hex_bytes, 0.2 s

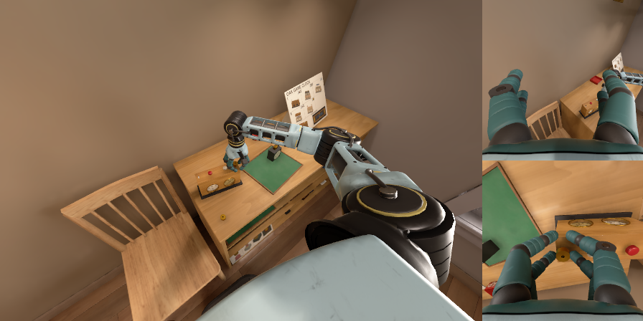R -18 542 448, -1 100 0, -93 -1 -37, 10, tips 18 -14 131, 19 13 130, -19 19 131, -19 -18 131. L -375 111 132, 7 14 99, 100 1 -7, 112, tips 19 66 131, 19 -66 131, -19 -66 131, -19 66 131. Base. Head -33 48. Camera 672, 0 75 66, 100 0 0

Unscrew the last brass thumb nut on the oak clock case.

7EA7A27FE7F780B2CBFFF8008317EA8007B67E38007B37E58008507EA800800800800800800000800800800800800800800800800800800800800800800800800
